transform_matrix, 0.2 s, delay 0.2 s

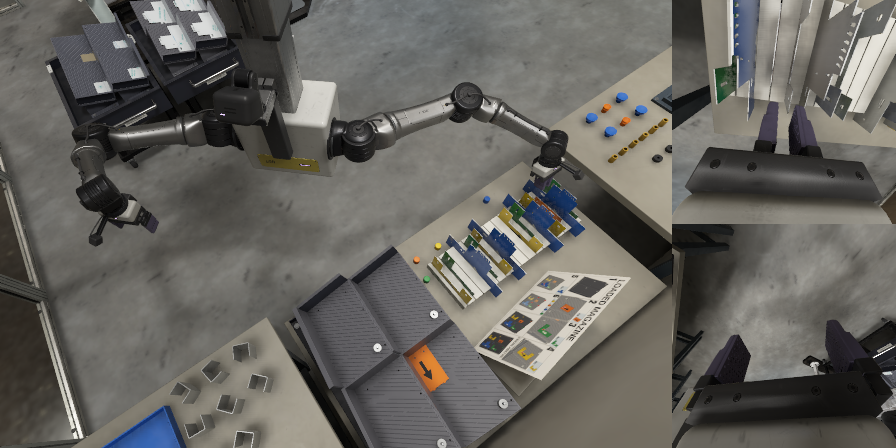R 419 -361 451, 0 0 -100, 0 -100 0, 94. L -60 880 180, 22 15 -97, 70 -71 5, 17. Base. Camera 779 378 1385, -42 -15 -89, -18 98 -8
right matrix: 1.000 -0.001 0.000 0.419 -0.001 -1.000 0.001 -0.361 0.000 -0.001 -1.000 0.451; gripper: 0.094
left matrix: 0.683 0.698 0.218 -0.060 0.684 -0.715 0.145 0.880 0.257 0.050 -0.965 0.180; gripper: 0.017
base: 0.000 0.000 0.000

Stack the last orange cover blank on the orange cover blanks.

right matrix: 1.000 -0.001 0.000 0.420 -0.001 -1.000 0.000 -0.360 0.000 0.000 -1.000 0.451
left matrix: 0.686 0.700 0.201 -0.075 0.681 -0.714 0.165 0.891 0.259 0.024 -0.966 0.109
